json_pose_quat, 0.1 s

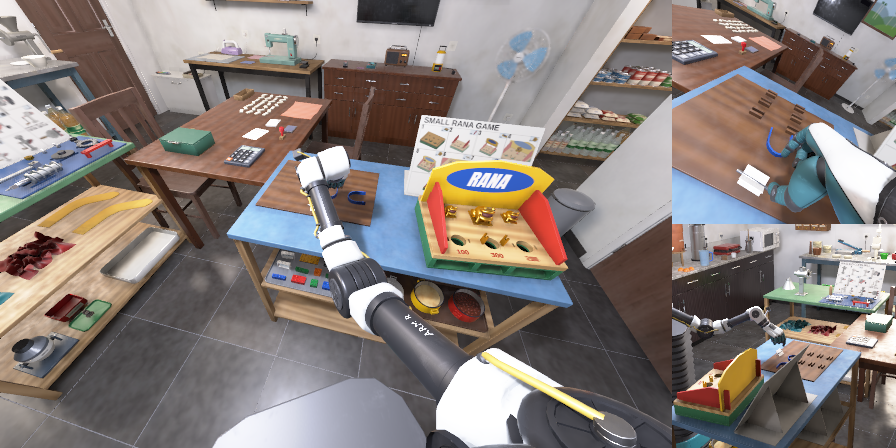R 724 -188 891, 14 18 -97, 86 -51 3, 25, tips 15 19 124, 15 75 126, 6 43 74, -10 40 66, -21 39 59. Base. Head -17 41. Camera 119 -28 1375, 66 -22 -72, -30 -95 3
{"arm": {"position": [0.724, -0.188, 0.891], "rotation": [0.043, -0.863, -0.492, -0.105], "gripper": 0.025, "thumb": [0.015, 0.019, 0.124], "index": [0.015, 0.075, 0.126], "middle": [0.006, 0.043, 0.074], "ring": [-0.010, 0.040, 0.066], "little": [-0.021, 0.039, 0.059]}, "base": [0.000, 0.000, 0.000], "head": [-0.302, 0.711]}

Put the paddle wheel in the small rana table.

{"arm": {"position": [0.724, -0.165, 0.878], "rotation": [0.058, -0.883, -0.451, -0.117], "thumb": [0.015, 0.020, 0.124], "index": [0.015, 0.075, 0.125], "middle": [0.006, 0.043, 0.075]}}
